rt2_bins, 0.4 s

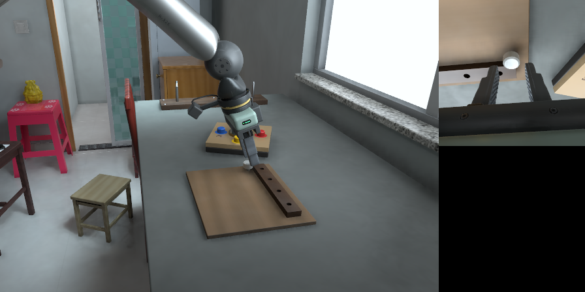R 661 -59 45, 28 -10 -95, 35 94 0, 34. Base. Camera 187 -629 383, 52 76 -39, 83 -56 1

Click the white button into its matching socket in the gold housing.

0 127 128 120 128 128 128 177 128 128 128
